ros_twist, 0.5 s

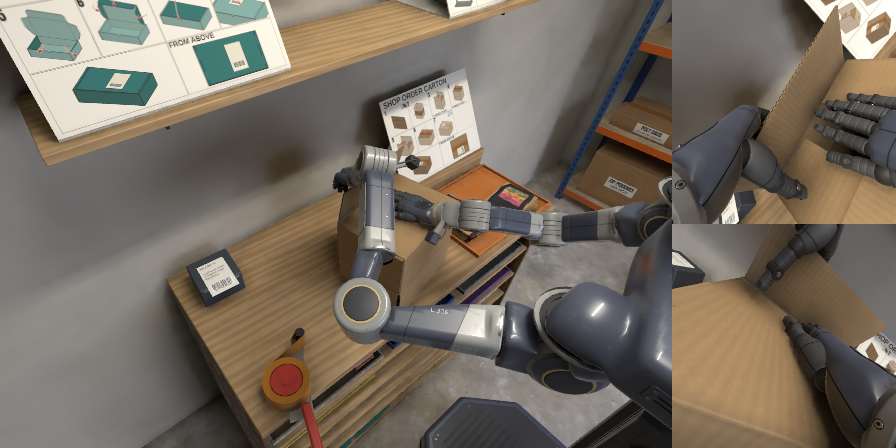R 559 43 174, 37 6 -93, 92 13 38, 29, tips 55 103 76, 26 140 101, 4 154 101, -17 146 96, -39 123 86. L 635 125 261, 4 0 -100, -94 35 -4, 91, tips 15 7 124, 24 -98 126, 4 -100 125, -12 -101 121, -28 -100 105. Base. Camera 74 648 932, 55 -45 -70, -63 -78 0

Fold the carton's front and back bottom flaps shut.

right_twist: {linear: {x: -0.057, y: -0.018, z: 0.023}, angular: {x: 0.00, y: 0.01, z: 0.21}}
right_gripper: {position: 0.031}
right_thumb: {thumb_x: 0.005, thumb_y: 0.000, thumb_z: -0.003}
right_index: {index_x: 0.000, index_y: 0.000, index_z: 0.000}
right_middle: {middle_x: 0.003, middle_y: 0.000, middle_z: 0.002}
right_ring: {ring_x: 0.000, ring_y: 0.000, ring_z: 0.000}
right_little: {little_x: -0.002, little_y: -0.001, little_z: 0.000}
left_twist: {linear: {x: 0.031, y: 0.037, z: 0.079}, angular: {x: 0.00, y: -0.18, z: 0.55}}
left_gripper: {position: 0.092}
left_thumb: {thumb_x: 0.000, thumb_y: 0.000, thumb_z: 0.000}
left_index: {index_x: -0.002, index_y: 0.000, index_z: 0.000}
left_middle: {middle_x: 0.000, middle_y: 0.000, middle_z: 0.000}
left_ring: {ring_x: 0.000, ring_y: 0.000, ring_z: 0.000}
left_little: {little_x: 0.000, little_y: 0.000, little_z: 0.000}
cmd_vel: {linear: {x: 0.000, y: 0.000}, angular: {z: 0.000}}
